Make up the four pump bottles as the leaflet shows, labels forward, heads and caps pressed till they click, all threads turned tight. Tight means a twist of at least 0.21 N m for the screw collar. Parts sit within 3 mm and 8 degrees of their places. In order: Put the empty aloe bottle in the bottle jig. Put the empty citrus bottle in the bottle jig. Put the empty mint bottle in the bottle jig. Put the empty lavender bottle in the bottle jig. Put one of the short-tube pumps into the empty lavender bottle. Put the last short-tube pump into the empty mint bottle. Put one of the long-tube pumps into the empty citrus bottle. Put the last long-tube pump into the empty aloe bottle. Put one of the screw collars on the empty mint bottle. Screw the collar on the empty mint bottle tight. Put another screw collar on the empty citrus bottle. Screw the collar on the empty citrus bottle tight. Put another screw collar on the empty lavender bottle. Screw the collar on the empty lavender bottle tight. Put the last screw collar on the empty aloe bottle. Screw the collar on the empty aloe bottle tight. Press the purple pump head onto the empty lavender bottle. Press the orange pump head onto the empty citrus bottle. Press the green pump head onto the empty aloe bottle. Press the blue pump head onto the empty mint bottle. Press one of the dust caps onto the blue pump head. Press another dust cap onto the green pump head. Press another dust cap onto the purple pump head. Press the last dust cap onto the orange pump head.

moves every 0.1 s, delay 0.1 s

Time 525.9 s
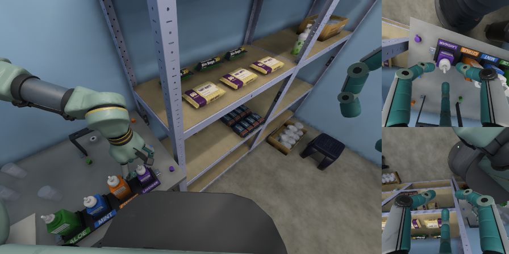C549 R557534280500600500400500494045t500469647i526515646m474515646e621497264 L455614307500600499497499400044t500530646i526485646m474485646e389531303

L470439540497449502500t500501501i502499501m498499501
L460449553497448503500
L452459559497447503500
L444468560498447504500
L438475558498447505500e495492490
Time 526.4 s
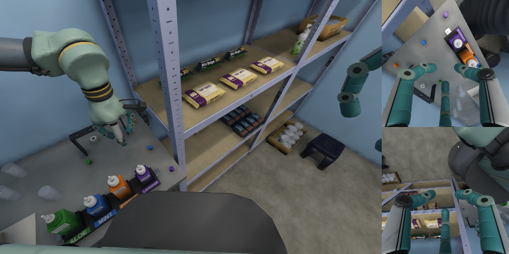C549 R557534280500600500400500494045t500469647i526515646m474515646e621497264 L443592322498600495558497419041t500529647i525486646m476486646e383522293

L432483553499447506500
L427491548499447507500
L423501542500447507500
L420510538500449507500
L420522532500460506500
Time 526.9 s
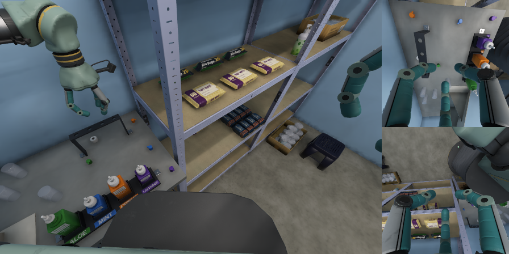C549 R557534280500600500400500494045t500469647i526515646m474515646e621497264 L417586342497600491597500477042t500529647i525485646m475485646e380521289

L423534527500473505500
L432549522e495535510
L444562518e496543512
L460574512
L476581507
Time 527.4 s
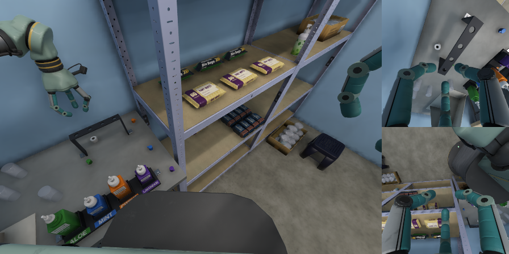C549 R557533280500600500400500494045t500469647i526515646m474515646e621497264 L389599353497599488599505514042t500529647i525485646m475485646e378531291

L488583502
L496579500
L500567499
L501553498
L501533498
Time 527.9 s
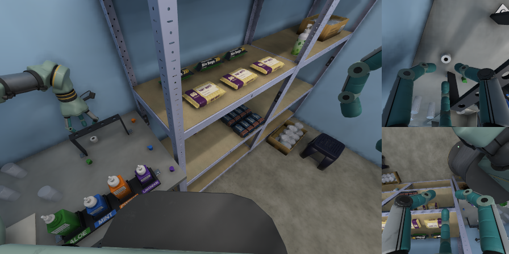C549 R557533280500600500400500494045t500469647i526515646m474515646e621497264 L383630355496599488599506514042t500529647i525485646m475485646e378548295

L501517498
hold
hold
hold
hold
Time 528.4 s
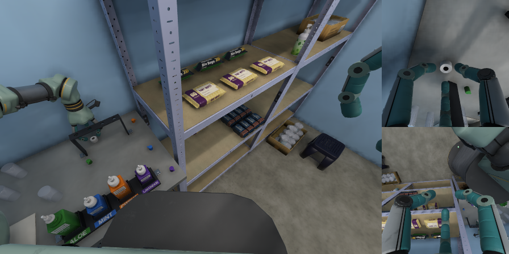C549 R557533280500600500400500494045t500469647i526515646m474515646e621497264 L383638355495599489599506514042t500529647i525485646m475485646e379553296

L501500497
L501503496t500499500
L501509496t500495499i495503499m505503499
L501514497t500498500i498501500m501501500
L501516498t500495498i495503498m506503498
L501515498t500501500i501500500m499499500
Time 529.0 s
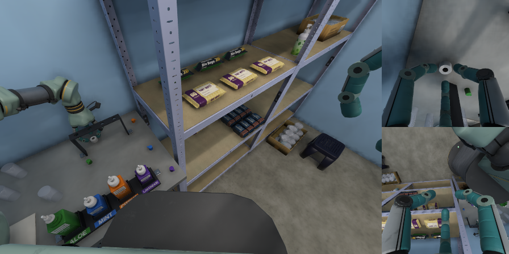C549 R557533280500600500400500494045t500469647i526515646m474515646e621497264 L383641354495599489599506514037t500526646i523487646m477487646e379554296

L500511499
L500510498i502499501m497499501
L501508497
hold
hold
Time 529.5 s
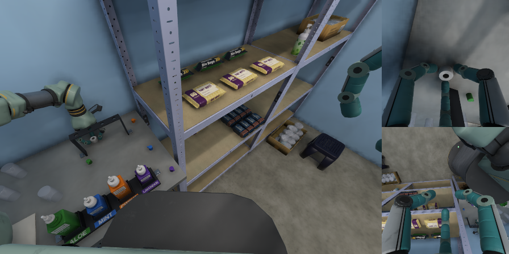C549 R557533280500600500400500494045t500469647i526515646m474515646e621497264 L383645354497599488599505514038t500527646i523487646m476487646e380557297

hold
L501499498
L500496499i501499501
L500489499
L500482500
L498477503
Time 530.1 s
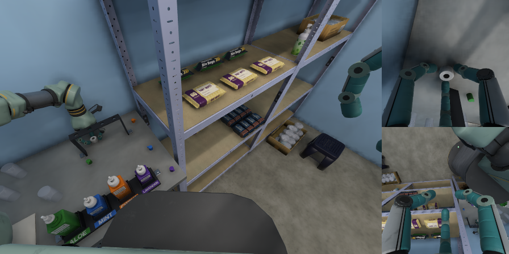C549 R557533280500600500400500494045t500469647i526515646m474515646e621497263 L383645354496599488599505514039t500527646i524486647m476487646e380557297

L496478506
L496484506
hold
hold
hold
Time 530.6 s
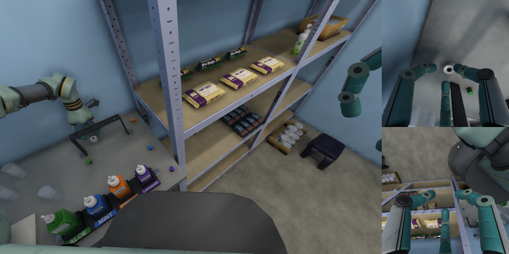C549 R557533280500600500400500494045t500469647i526515646m474515646e621497264 L381638356495599489599506514039t500527646i524486647m476487646e380554297

hold
hold
L502501496t500502500i502499500m498499500
L503504493
L503510493
L502514495
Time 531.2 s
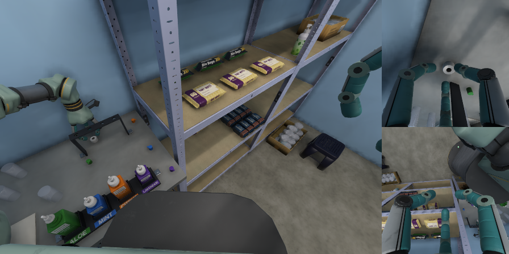C549 R557533280500600500400500494045t500469647i526515646m474515646e621497264 L382639356495599489599506514042t500529646i525485647m475486646e379554297

L501516497
L501515498t500497500i496503500m503502500
L501511499t500496500m504502500
L501507499t500496500i495503499
L501503501t500499500
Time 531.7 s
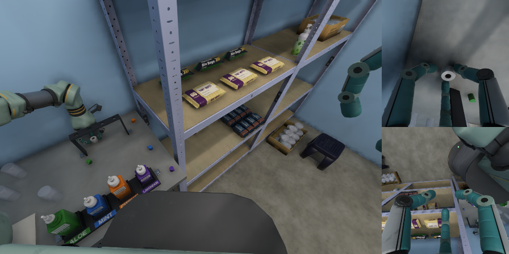C549 R557533280500600500400500494045t500469647i526515646m474515646e621497264 L382645355495599489599506514036t500526646i523487647m477487646e380557297

L502501503t500495498i492505497m507504497
L501500504t500490496i487508494m513507494
L501500505t500489496i486509493m515509493
L501499504t500494498i494503497m508506496
L501499502t500501500i504498501m499502500
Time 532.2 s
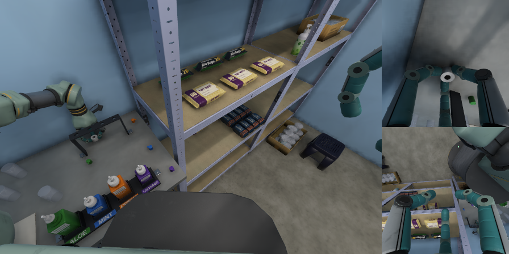C549 R557533280500600500400500494045t500469647i526515646m474515646e621497264 L382646357495599489599506514024t500522645i514492643m483488645e381558298

Lt500506501i510494503m493498501
Lt500506502i511494503m493498502
Lt500507502m493498502
Lm497499501
L502500497t500506502i503498501
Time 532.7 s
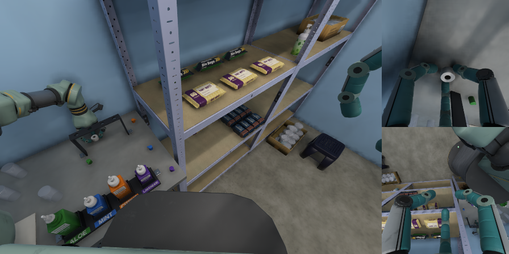C549 R557533280500600500400500494045t500469647i526515646m474515646e621497264 L382646357495599489599506514038t500526646i523487646m475486647e382558299

L503500495t500506502
L503500495i502498501m501500500
Li502499501
Lt500505501
hold
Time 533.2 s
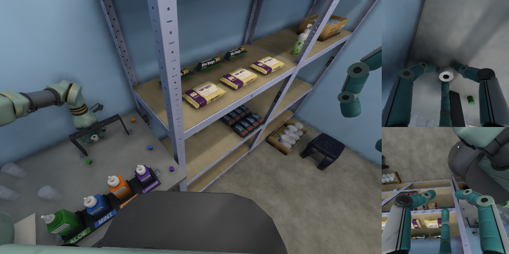C549 R557533280500600500400500494045t500469647i526515646m474515646e621497264 L383645357495599489599506514042t500529647i526485647m475486647e381558298

Li500501501
Lt500503501
Lt500502501i499501500
Lt500501501
Lt500497500i497502500m501501500
L500500497t500492497i490506496m509506496
L500499497t500484494i481511491m518511491
L499499497t500479492i476514487m524514487
L500499498m519510490
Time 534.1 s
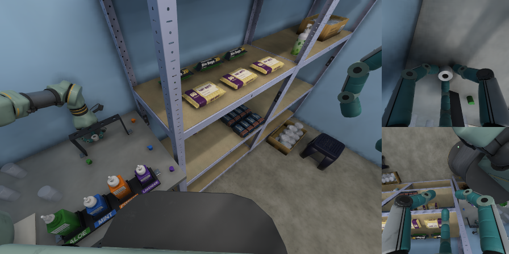C549 R557533280500600500400500494045t500469647i526515646m474515646e621497264 L383646356496599489599506514026t500523645i518490644m483490644e381558298

hold
L501498498m517510491
L501493498t500488494i485509492m514509493
L501485499t500491496i488506495m510507495
L500471499
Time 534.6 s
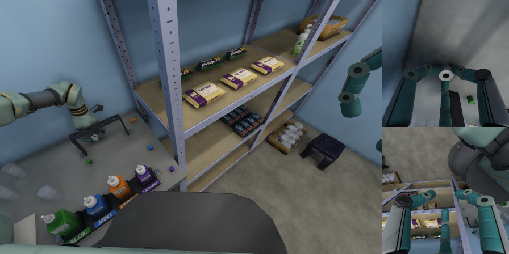C549 R557533280500600500400500494045t500469647i526515646m474515646e621497264 L383646356495599489599506514023t500522645i517490644m484491644e381557298

L501457499
L501443499
L501434498
L502432497
L504434494
